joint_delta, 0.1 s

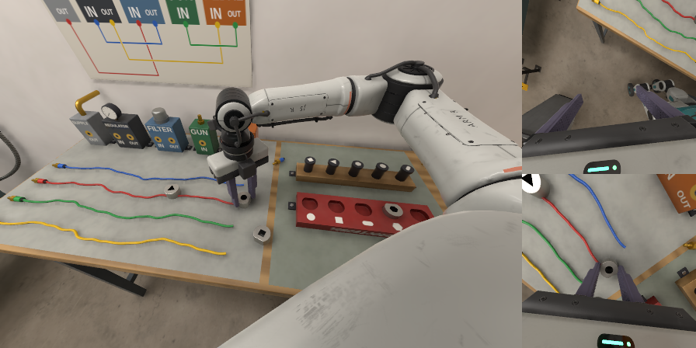R joints 93 37 -95 107 -89 87 64, 431 -137 26, 0 0 -100, 10 -100 0, 41. L joints -1 124 15 89 124 -101 8, 365 474 282, 0 0 -100, 0 -100 0, 128. Torso joints 368. Base. Head -28 46. Camera 141 -38 438, 61 -32 -72, -47 -88 0

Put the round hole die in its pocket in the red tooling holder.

R504501503501505504482487 B500500500
